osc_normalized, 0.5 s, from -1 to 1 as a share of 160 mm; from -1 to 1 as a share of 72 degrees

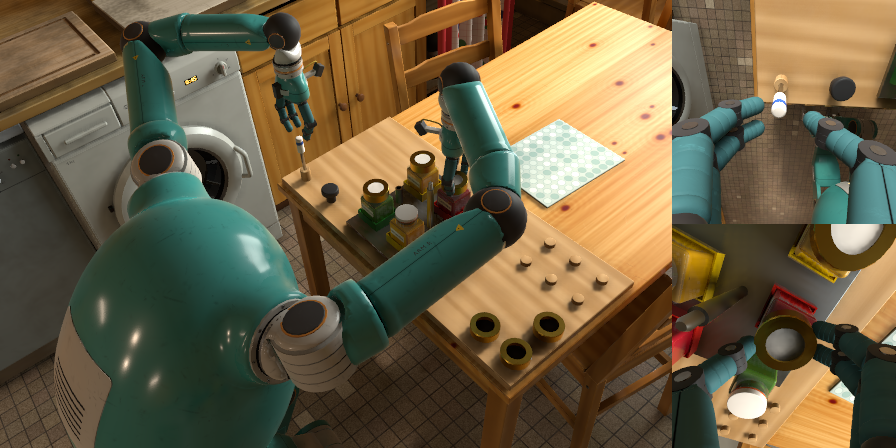R 587 -8 861, 0 1 -100, 86 51 0, 46, tips 0 -32 145, 12 31 146, -12 31 146. L 422 304 909, -1 1 -100, 0 -100 -1, 34, tips 0 26 145, 12 -25 147, -12 -25 147. Base. Camera -91 -668 1747, 35 60 -73, 79 -60 -11

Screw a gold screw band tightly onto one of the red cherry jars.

[-0.001, 0.015, -0.003, -0.002, 0.002, -0.819, 0.50, 0.000, 0.000, 0.000, 0.000, 0.000, 0.000, 0.000, 0.000, 0.000, 0.000, 0.000, 0.000, 0.000, 0.000, 0.000, 0.46, 0.000, 0.000, 0.000, 0.000, 0.000, 0.000, 0.000, 0.000, 0.000, 0.000, 0.000, 0.000]
